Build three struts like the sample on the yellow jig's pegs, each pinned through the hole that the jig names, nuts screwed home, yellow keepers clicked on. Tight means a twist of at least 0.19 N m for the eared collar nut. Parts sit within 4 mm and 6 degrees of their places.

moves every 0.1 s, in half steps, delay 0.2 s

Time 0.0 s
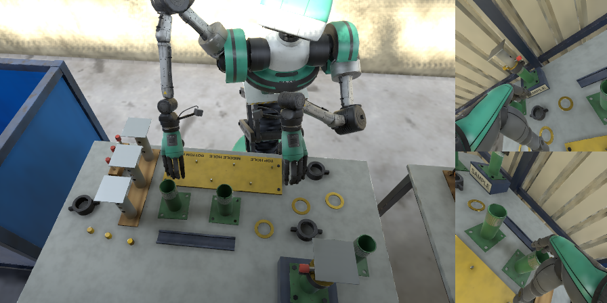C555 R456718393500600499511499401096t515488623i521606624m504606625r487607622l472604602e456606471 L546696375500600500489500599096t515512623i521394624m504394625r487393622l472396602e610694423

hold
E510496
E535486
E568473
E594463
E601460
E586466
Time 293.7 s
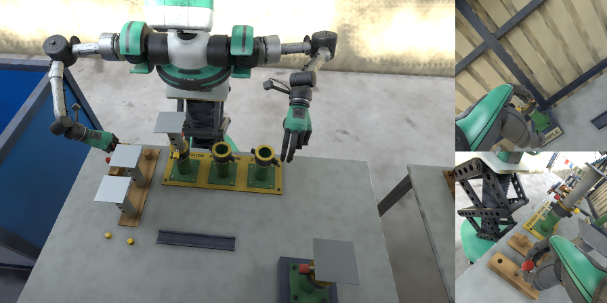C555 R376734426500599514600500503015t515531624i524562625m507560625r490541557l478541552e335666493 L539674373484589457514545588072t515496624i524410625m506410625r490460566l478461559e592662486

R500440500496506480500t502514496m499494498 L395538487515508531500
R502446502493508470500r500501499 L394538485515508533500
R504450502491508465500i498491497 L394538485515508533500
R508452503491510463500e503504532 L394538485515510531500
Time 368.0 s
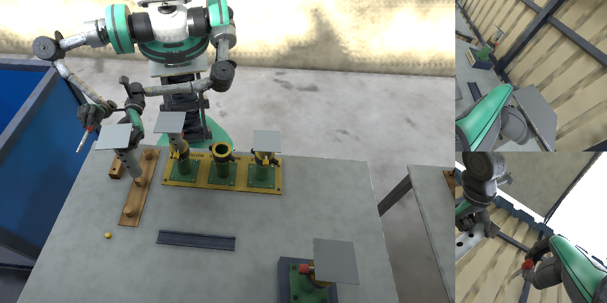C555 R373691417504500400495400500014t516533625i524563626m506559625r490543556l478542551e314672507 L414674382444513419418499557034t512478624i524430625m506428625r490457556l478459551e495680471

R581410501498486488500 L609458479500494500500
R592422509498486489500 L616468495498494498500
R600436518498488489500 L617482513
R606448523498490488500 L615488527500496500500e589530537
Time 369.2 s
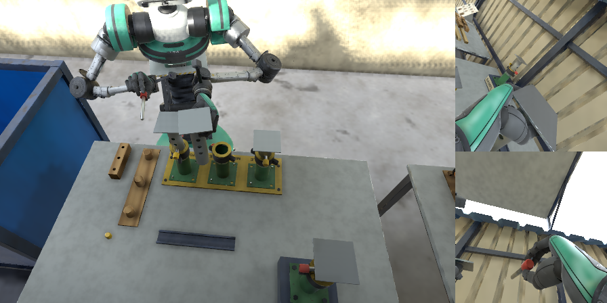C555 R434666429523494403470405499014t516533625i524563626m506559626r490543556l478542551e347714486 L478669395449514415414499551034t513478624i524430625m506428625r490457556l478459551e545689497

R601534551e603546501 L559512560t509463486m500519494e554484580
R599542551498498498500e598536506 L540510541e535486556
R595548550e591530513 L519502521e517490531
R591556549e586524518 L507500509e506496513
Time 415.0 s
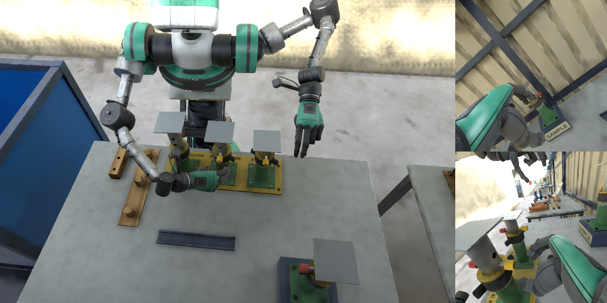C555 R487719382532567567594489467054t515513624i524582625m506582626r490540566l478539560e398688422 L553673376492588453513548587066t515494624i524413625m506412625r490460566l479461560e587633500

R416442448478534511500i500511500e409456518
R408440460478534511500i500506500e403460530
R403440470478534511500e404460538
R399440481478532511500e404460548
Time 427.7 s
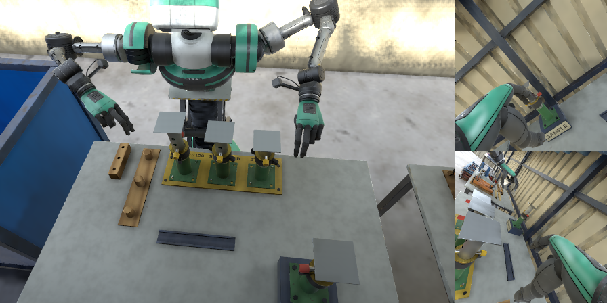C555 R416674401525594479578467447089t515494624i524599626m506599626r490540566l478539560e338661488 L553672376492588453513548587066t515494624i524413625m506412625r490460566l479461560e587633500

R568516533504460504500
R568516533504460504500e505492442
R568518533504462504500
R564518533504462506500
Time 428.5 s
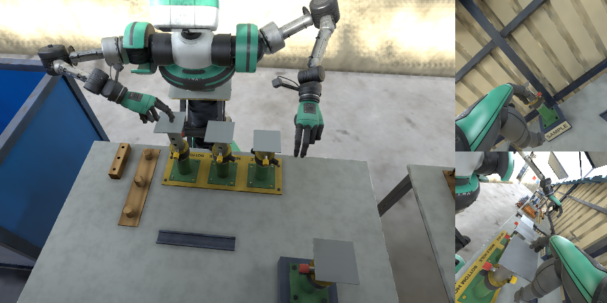C555 R441681415525597497596475492089t515494624i524599626m506599626r490540566l478539560e342660466 L553673376492588453513548587066t515494624i524413625m506412625r490460566l479461560e587633500

hold
hold
hold
R508500500
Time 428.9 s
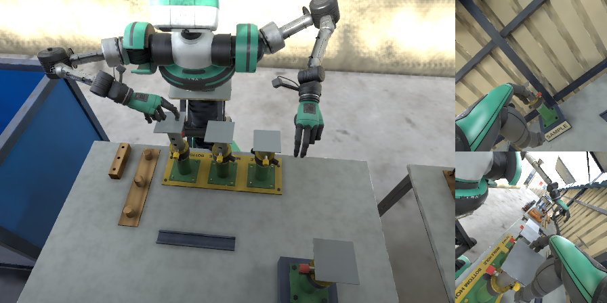C555 R443682416525597499597475496089t515494624i524599626m506599626r490540566l478539560e343660464 L553672376492588453513548587066t515494624i524413625m506412625r490460566l479461560e587633500

R516502499
R520502499
R518502497
R514500497
R512500499
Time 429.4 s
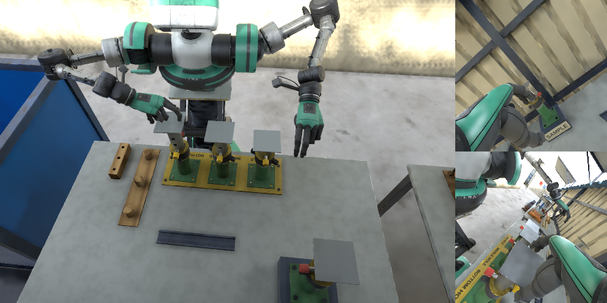C555 R446682415525597499597475496089t515494624i524599626m506599626r490540566l478539560e344660461 L553673376492588453513548587066t515494624i524413625m506412625r490460566l479461560e587633500

R510498500
R512498499
R512498499
R510498500
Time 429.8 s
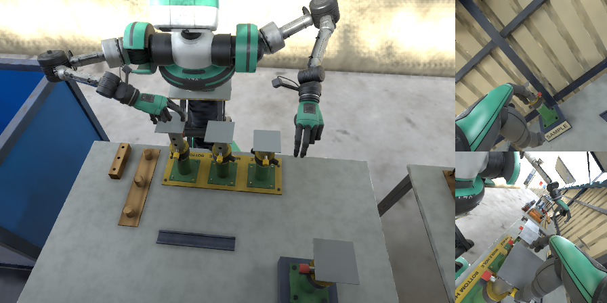C555 R448682415525597499597475496090t515494624i524599626m506599626r490540566l478539560e345660459 L553672376492588453513548587066t515494624i524413625m506412625r490460566l479461560e587633500

R508498500
R508498500
R506500500
R504500500
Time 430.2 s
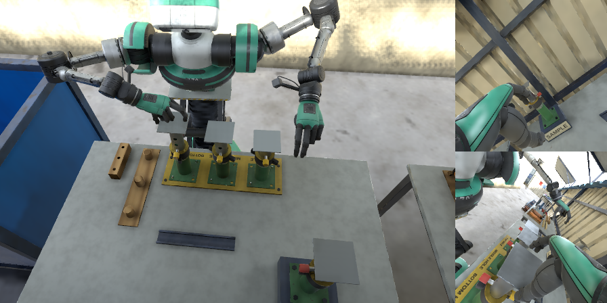C555 R450682415525597499597475496090t515494624i524599626m506599626r490540566l478539560e346660457 L553672376492588453513548587066t515494624i524413625m506412625r490460566l479461560e587633500

Re502490500
hold
hold
hold
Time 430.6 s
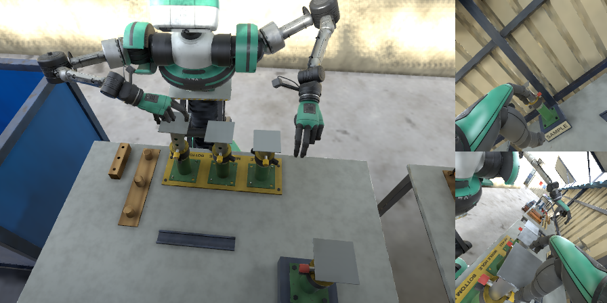C555 R451682415525597499597475496090t515494624i524599626m506599626r490540566l478539560e346658457 L553673376492588453513548587066t515494624i524413625m506412625r490460566l479461560e587633500

R496500500
R492500500
R490498500
R490498502
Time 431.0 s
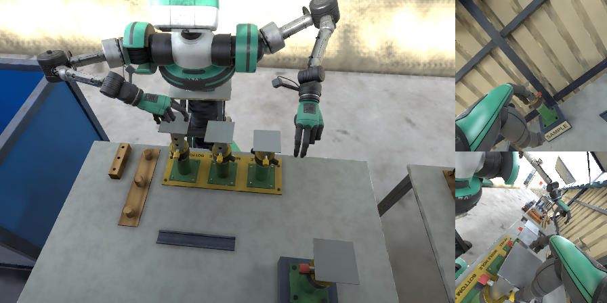C555 R450682415525597499597475496090t515494624i524599626m506599626r490540566l478539560e346659458 L553673376492588453513548587066t515494624i524413625m506412625r490460566l479461560e587633500

R490500502
R490500502
R490500500
R490500500
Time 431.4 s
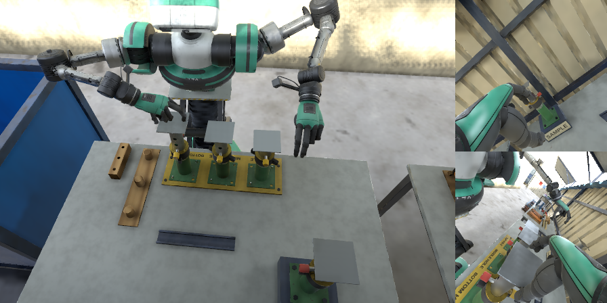C555 R448682415525597499597475496090t515494624i524599626m506599626r490540566l478539560e345659460 L553673376492588453513548587066t515494624i524413625m506412625r490460566l479461560e587633500

R490500500
R490498500
R492498500
R492500502
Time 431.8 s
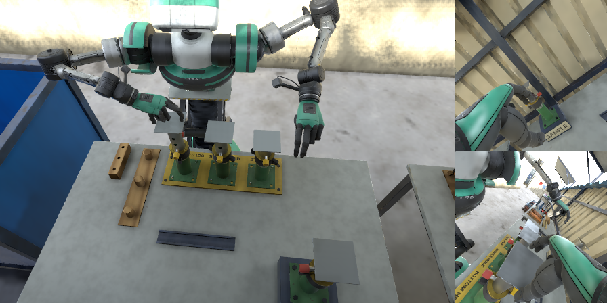C555 R446682415525597499597475496090t515494624i524599626m506599626r490540566l478539560e344659461 L553673376492588453513548587066t515494624i524413625m506412625r490460566l479461560e587633500

R494500502
hold
hold
hold
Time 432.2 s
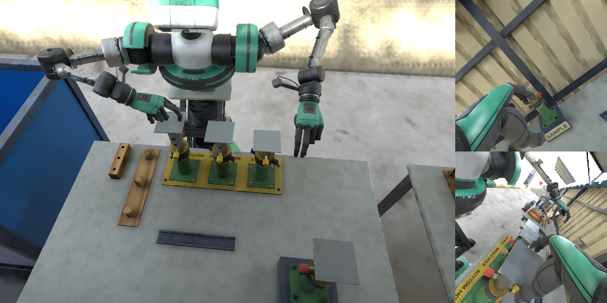C555 R445682416525597499597475496090t515494624i524599626m506599626r490540566l478539560e344659462 L553672376492588453513548587066t515494624i524413625m506412625r490460566l479461560e587633500

R490484500
R480468501
R470452501498506500500
R464446504498512500500
R454442500496524498500
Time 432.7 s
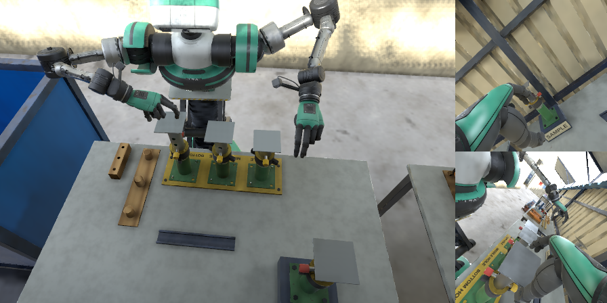C555 R442677416525597498597475495090t515494624i524599626m506599626r490540566l478539560e343659465 L553673376492588453513548587066t515494624i524413625m506412625r490460566l479461560e587633500

R446446492496532496500
R439452485496538494500
R435458481496538494500
R431466475496540496500
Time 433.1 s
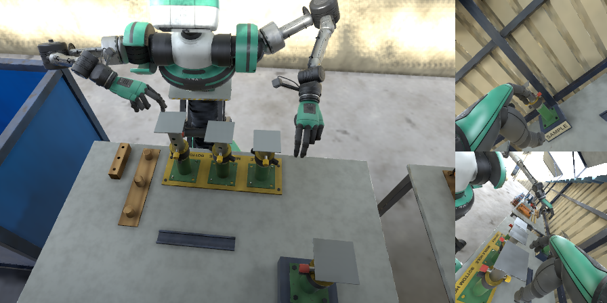C555 R431666414527596490593472476090t515494624i524599626m506599626r490540566l478539560e340658476 L553672376492588453513548587066t515494624i524413625m506412625r490460566l479461560e587633500

R429474473496540496500
R429482469494540496500
R428486467494538496500
R428492467494538496500
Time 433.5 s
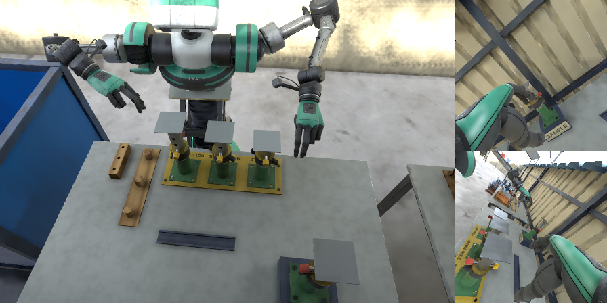C555 R417660409526594480582468453090t515494624i524599626m506599626r490540566l478539560e338660487 L553673376492588453513548587066t515494624i524413625m506412625r490460566l479461560e587633500

R426496465494538494500
R428502465494540494500
R430506463496540496500e499512532
R430510463494540496500e503510526
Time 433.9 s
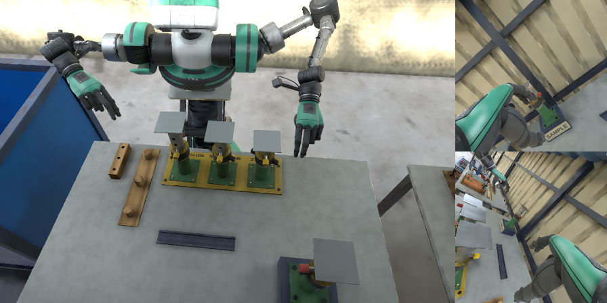C555 R402659401523593470565462434090t515494624i524599626m506599626r490540566l478539560e339661496 L553672376492588453513548587066t515494624i524413625m506412625r490460566l479461560e587633500

R432512461494538496500e501510526
R432516463494538496500e503506524
R434520463494540496500
R436524463494540494500
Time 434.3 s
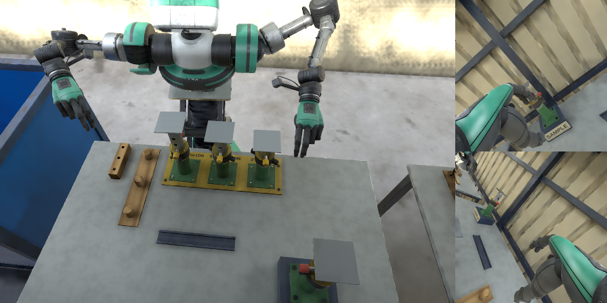C555 R388662393516591461544458421090t515494624i524599626m506599626r490540566l478539560e339663501 L553672376492588453513548587066t515494624i524413625m506412625r490460566l479461560e587633500

R438524463494540494500
R442528465494538496500
R446528466496536496500
R461524474496528496500
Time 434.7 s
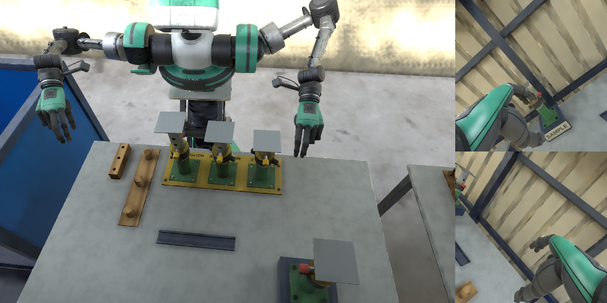C555 R375667386508589455519454413090t515494624i524599626m506599626r490540566l478539560e339663504 L553672376492588453513548587066t515494624i524413625m506412625r490460566l479461560e587633500

R475516483496520498500
R490506492498510500500
R496502498
hold
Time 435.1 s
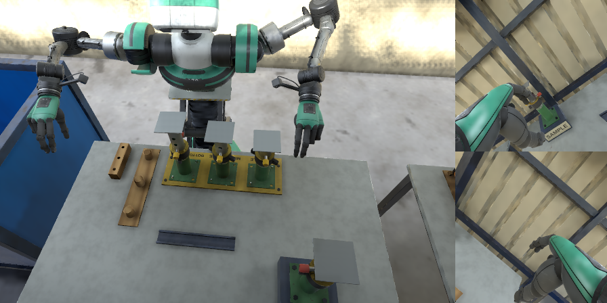C555 R368670381503588452505452413090t515494624i524599626m506599626r490540566l478539560e339663503 L553672376492588453513548587066t515494624i524413625m506412625r490460566l479461560e587633500

hold
hold
hold
hold
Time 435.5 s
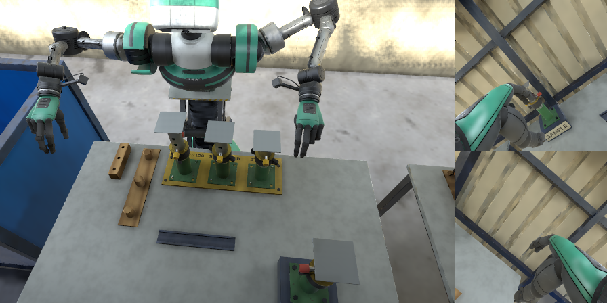C555 R368670381503588452505452412090t515494624i524599626m506599626r490540566l478539560e339663503 L553672376492588453513548587066t515494624i524413625m506412625r490460566l479461560e587633500

hold
hold
hold
hold
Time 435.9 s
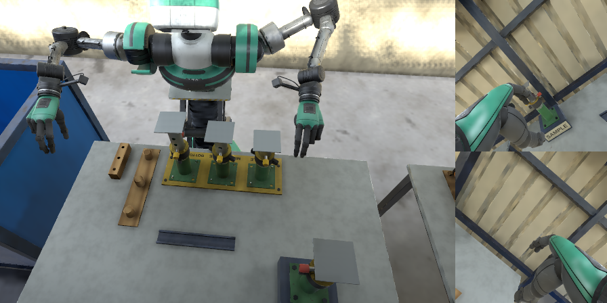C555 R368670381503588452505452412090t515494624i524599626m506599626r490540566l478539560e339663503 L553672376492588453513548587066t515494624i524413625m506412625r490460566l479461560e587633500

done
